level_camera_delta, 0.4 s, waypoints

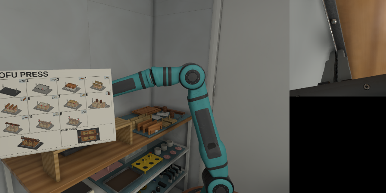R -301 449 957, 4 100 -3, 81 -5 -59, 3. Base. Camera 489, 0 22 98, 100 -1 0

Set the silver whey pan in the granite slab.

R500500500499500499511 B500500500
